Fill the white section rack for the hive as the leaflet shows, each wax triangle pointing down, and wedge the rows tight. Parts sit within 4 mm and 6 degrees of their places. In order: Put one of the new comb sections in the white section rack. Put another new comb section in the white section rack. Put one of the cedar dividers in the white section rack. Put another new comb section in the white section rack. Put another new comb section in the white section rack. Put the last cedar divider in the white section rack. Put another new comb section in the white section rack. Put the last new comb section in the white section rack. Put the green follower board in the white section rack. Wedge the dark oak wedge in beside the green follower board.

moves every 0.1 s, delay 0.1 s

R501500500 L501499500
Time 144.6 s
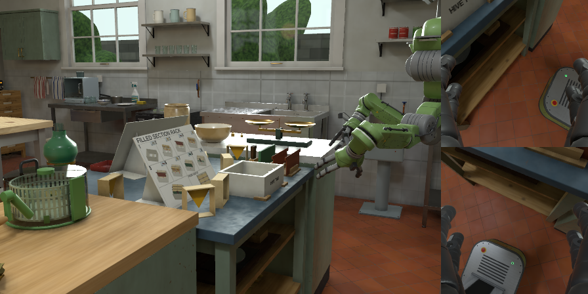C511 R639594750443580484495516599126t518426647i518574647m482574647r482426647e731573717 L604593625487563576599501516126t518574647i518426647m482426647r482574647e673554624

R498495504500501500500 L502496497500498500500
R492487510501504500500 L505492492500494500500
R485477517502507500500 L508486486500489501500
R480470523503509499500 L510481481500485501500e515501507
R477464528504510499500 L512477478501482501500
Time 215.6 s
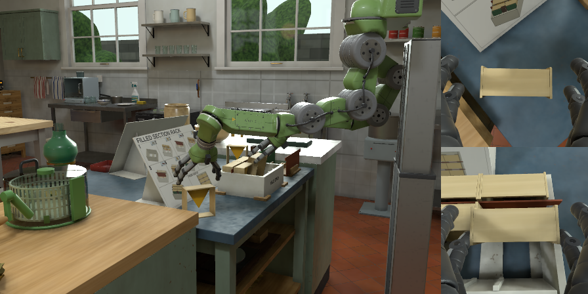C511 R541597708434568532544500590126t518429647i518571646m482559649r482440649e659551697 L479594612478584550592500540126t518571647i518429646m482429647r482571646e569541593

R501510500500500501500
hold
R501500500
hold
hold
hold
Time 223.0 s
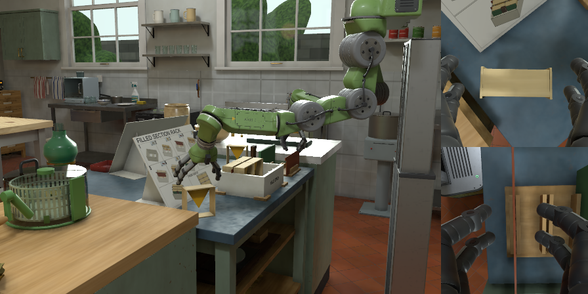C511 R586602765485594469410500544050t518467647i518533647m482533647r482467647e632546716 L479594612478584550592500540126t518571647i518429646m482429647r482571646e569540593

R501509499
hold
R501499500
hold
hold
hold
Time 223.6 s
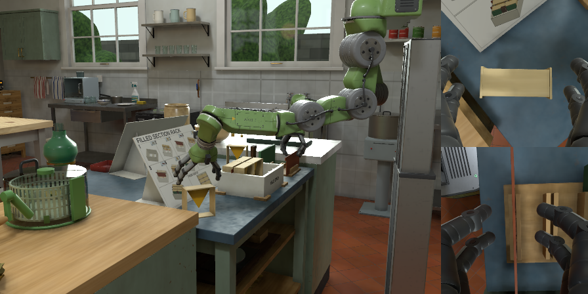C511 R586605765485594469410500545050t518467647i518533647m482533647r482467647e632547716 L479594612478584550592500540126t518571647i518429646m482429647r482571646e569540593

Rt500518500i500488501m500488501r500512501
Rm500481496r500519496
Ri500488500m500481495r500519495
Ri500489499m500481494r500518494
Rm500483492r500517492
Rm500484492r500516492
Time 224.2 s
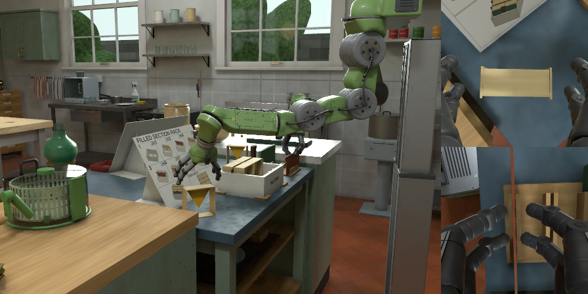C511 R586605765485594469410500545017t518485647i518518647m482510642r482490642e632547716 L479594612478584550592500540126t518571647i518429646m482429647r482571646e569540593

Rm500484491r500516491
Rm500484490r500516490
hold
hold
R501488499
R501476499
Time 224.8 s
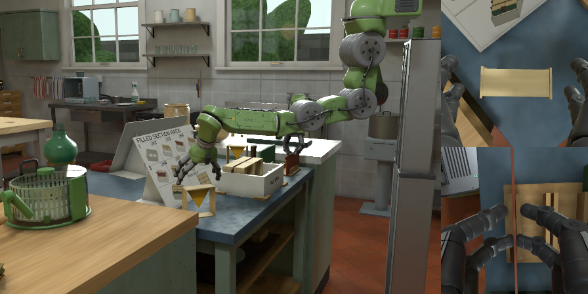C511 R586604765485594469410500545013t518485647i518514647m482507640r482493639e632547716 L479594612478584550592500540126t518571647i518429646m482429647r482571646e569540593

R501462499
R499454498
R491449494
R481451489499501500500e493473501
R468463482499502500500e489487500 Le499502500
